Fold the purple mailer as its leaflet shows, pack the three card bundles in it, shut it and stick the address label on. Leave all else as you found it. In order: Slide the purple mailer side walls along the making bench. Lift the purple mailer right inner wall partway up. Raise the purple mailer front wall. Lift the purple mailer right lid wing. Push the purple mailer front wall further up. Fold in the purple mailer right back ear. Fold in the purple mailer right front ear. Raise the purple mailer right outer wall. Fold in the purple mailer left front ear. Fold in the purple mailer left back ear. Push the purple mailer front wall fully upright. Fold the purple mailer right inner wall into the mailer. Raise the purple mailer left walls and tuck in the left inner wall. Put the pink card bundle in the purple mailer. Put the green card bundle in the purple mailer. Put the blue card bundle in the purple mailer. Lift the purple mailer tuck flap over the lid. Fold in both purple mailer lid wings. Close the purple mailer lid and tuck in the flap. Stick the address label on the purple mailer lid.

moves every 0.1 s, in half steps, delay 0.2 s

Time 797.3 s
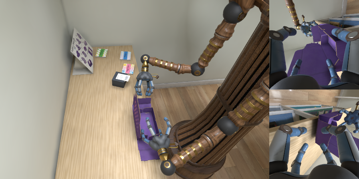C548 R535756476499566425443438446073t500454679i546500679m500546679r454500679e636709502 L548746396482511598556583501155t500587679i587500679m500413679r413500679e647706375

R501502496 Lr485515494
R501502496
R501502496
hold
R500502497
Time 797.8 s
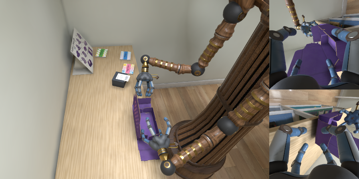C548 R535757475498566425443438446073t500454679i546500679m500546679r454500679e637709502 L548746396482511598556583501155t500587679i587500679m500413679r414500679e647706375

R501502496 Lt500499500r483515496
R501502496 Lr482515496
R500502497
R500502497
R501500496
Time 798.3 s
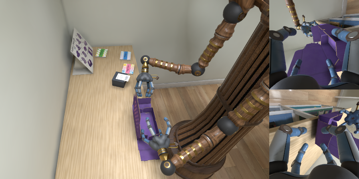C548 R535757474499566425443438446073t500454679i546500679m500546679r454500679e637709501 L548746396482511598556583501155t500587679i587500679m500413679r413500679e647706375

R501500496
R500502497
R500502497
R501502496
R501502496
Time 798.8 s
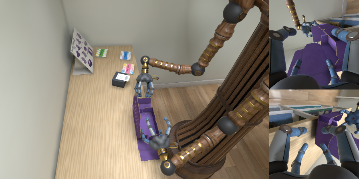C548 R535758473498566425443438446073t500454679i546500679m500546679r454500679e637709501 L548746396482511598556583501155t500587679i587500679m500413679r413500679e647706375

R501502496
hold
hold
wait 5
R496500490 Lr484514495
R488500480500498500500
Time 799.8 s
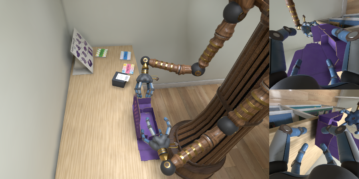C548 R535758472498566425443438446073t500454679i546500679m500546679r454500679e637709501 L548746396482511598556583501155t500587679i587500679m500413679r413500679e647706375

R485500475500496500500
R487500473
R494496472 Lr484515495
R502492469
R507490467
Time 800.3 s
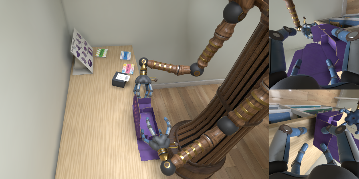C548 R532758467500566425444438445073t500454679i546500679m500546679r454500679e634708500 L548746396482511598556583501155t500587679i587500679m500413679r413500679e647706375

R505490469
R504490470i501499500
R505490469
R507490467
R507492467t500499500i502500500m500501500r499500500
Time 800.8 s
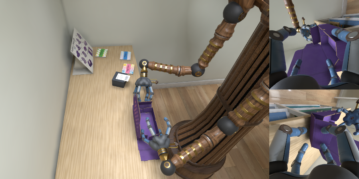C548 R533756459500566425444438445073t500454679i546500679m500546679r454500679e636708499 L548746396482511598556583501155t500587679i587500679m500413679r413500679e647706375

R504498465500500497500i503501500
R504504462r499500500
R502506460501500496500i503501500r499500500
R504506462504500496500i503501500
R502502469510500498500
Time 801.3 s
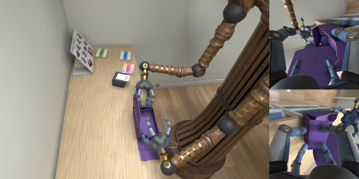C548 R534755449501566425443439445075t500453679i547500678m500547679r453500679e637709498 L548746396482511598556583501155t500587679i587500679m500413679r413500679e647706375

R502498477518502501500
R503498480523502502500i500500501
R504500482523502502500i499500501r501502500
R503500486516502501500
R503502491508500500500r502503500
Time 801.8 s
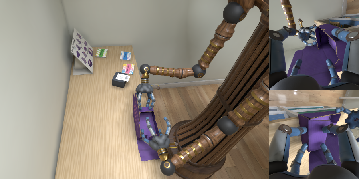C548 R534756442501575434441447439075t500453679i549500678m500547679r452498679e637709496 L548746396482511598556583501155t500587679i587500679m500413679r413500679e647706375

R501502493510500501500i499500500
R501502493516500501500t500501500i498500500m500499500 L501514501504500490500
R503504491520500503500r502502500
R503504491520502503500i497499500 L503512500
R501504493520502503500r503502500 Lr483515494
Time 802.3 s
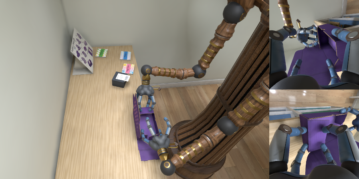C548 R534756441500584445441456433075t500453679i549500679m500547679r452499679e637708495 L548746396482511598556583501155t500587679i587500679m500413679r413500679e647706375

R501504493521502504500t500501500m500499500
R501504493521502504500r503501500
R501506493521502504500i497501499r503500499
R501510493525502502500t500502500 Lr483515495
R501512493530502501500t500501500i498501500
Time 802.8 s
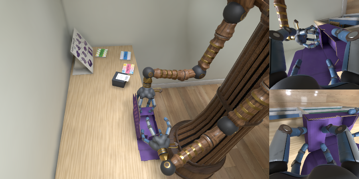C548 R534757440496593463441468426073t500453679i547499679m500546679r453500679e636708493 L548746396482511598556583501154t500587679i587500679m500413679r413500679e647706375

R501512493531502502500t500505498i493500498m500493498r508500498
R500512492533502504500t500510496i485499495m500485495r515500495
R499516496528502502500t500520492i472499489m500473489r528501489
R497518497523502502500t500528487i463499481m500465481r539502480 L501510501
R499520496520500503500t500528486i469498483m500470482r538503478 L501492501r483515495
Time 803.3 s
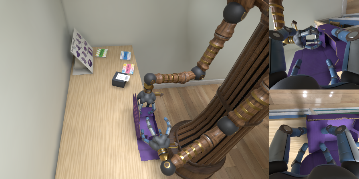C548 R534760439495599489440488421063t500456678i542500677m500539677r457499678e633707487 L548746396482511598556583501154t500587679i587500679m500413679r413500679e647706375

R501522496517500500500t500519492i484496494m499483492r528504486 L506474503r485514496
R501524501504500496500t500505500i501496505m496497501r512506496 L509460503
R502532510493500493500t500499502i500499502m498502503r504503500 L511456503r498508499
R503538514493500493500t500498501i498499498m498499499r498502501 L509470503t500501500r511493503
R502534513t500498498i498500495m499498496r496500500 Lt500501500r514487504
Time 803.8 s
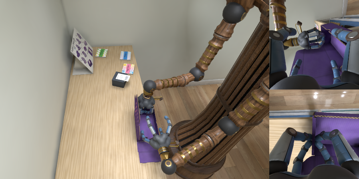C548 R533765439496600502439499421012t500481669i516501669m503513666r486495667e629705484 L549740396482511598559581502154t500586679i587500679m500413679r397514675e651707376

R500524508t500498499m500499497r496500500 Lr512489503
R502516507t500498499i501500498m500500498r496500500 Lr507493501
Rt500497501i502500500m500502500r496500501 Lr503496501
Rt500498500
Rt500481510i520499514m497524515r484504511
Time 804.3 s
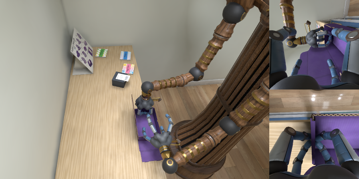C548 R533772441498600500439499421016t500478669i516501665m503513664r481496668e629706485 L549737396483510598560580503155t500587679i587500679m500413679r411502678e651707376

Rt500482510i518499514m497524515r486504511
Ri513499510r490504508
Ri501500503r500501502
Ri496500501r504501501
Ri495500500r505500500
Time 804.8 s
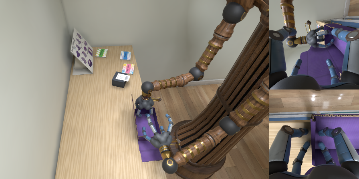C548 R533772441498600500439499421058t500459679i534500678m500536678r466499679e629706485 L549737396483510598560580503155t500587679i587500679m500413679r412500679e651707376

Ri494500500r506500500
Ri494500500r506500500
Ri495500500r506500500
Ri494500500r506500500
Ri494500499r506500499
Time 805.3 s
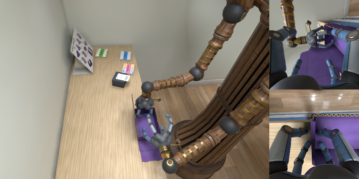C548 R533772441498600500439499421061t500458679i527500679m500538679r472500679e629706485 L549737396483510598560580503155t500587679i587500679m500413679r412500679e651707376

Ri494500499r506500499
Ri494500500r506500500
Rr505500500
Rt500506498i493500496m500493498r508500496
Rt500519492i476500483m500474488r525500483
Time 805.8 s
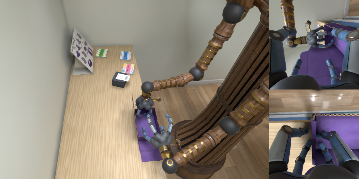C548 R533772441498600500439499421060t500458679i520500679m500538679r480500679e629706485 L549737396483510598560580503155t500587679i587500679m500413679r412500679e651707376

Rt500529485i462499469m500460476r539501469
Rt500526486i461498468m500464476r539502467
Rt500513493i466497472m498479486r535505471
Rt500508496i465497471m498482489r535507471
Ri467497472r535508470
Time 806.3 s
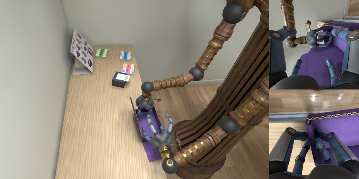C548 R533772441498600500439499421015t500480669i511503673m502515668r489494674e629706485 L549737396483510598560580503155t500587679i587500679m500413679r412500679e651707376

hold
Ri466497471m498483488r535509470
Rt500507496i465497471
hold
Ri466497471r535510470
hold
R503498503i465497471 L503498503
hold
Rr536511469
hold
Rt500506496
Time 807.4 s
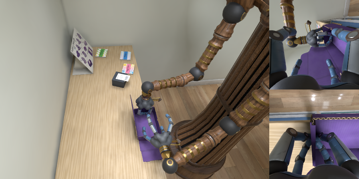C548 R533772441498600500439499421014t500481669i511503674m501514669r489494674e630706485 L550737396483510598560580503155t500587679i587500679m500413679r412500679e651707376

Ri465496470r536512469
L504494493
Rt500506497 L510486476
L514482463
R503498503r536513469 L513482457
R503500508500498500500 L509488464
R506500517r536513468 L504494484
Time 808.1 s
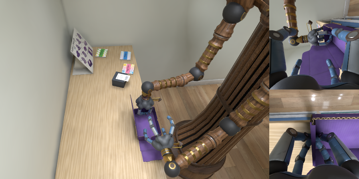C548 R533772441498600500439499421014t500481670i511503674m501514669r489494674e630706485 L551735390482510598560580503155t500587679i587500679m500413679r412500679e651707375

R509498525500498500500
R509498528t500505497
R510500527500498500500i465495469r536514468
R509500525
R507498521500498500500
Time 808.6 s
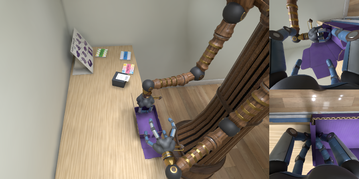C548 R535772446498600500440499420014t500481670i511503674m501514669r489494674e632707487 L552734386483510598560580503155t500587679i587500679m500413679r412500679e650707374

hold
hold
Ri464495469r537515468
Rt500504498m497482488
hold
Ri464495468r537515467
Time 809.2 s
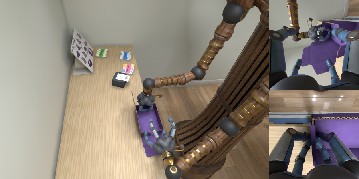C548 R536772449498600500441499419014t500481670i511503674m501514669r489494674e634707489 L552734386483510598560580503155t500587679i587500679m500413679r412500679e650707374

Rt500502499i480497486m499491494r522507485
Rt500500499i499500500m500499500r501500500
Rt500499500i501500500m500501500r499500500
Rt500499500i501500500m500502500r499501500
Rt500498500i501500499m500502500r498501499
Rt500498500i502499499m500502500r498501499
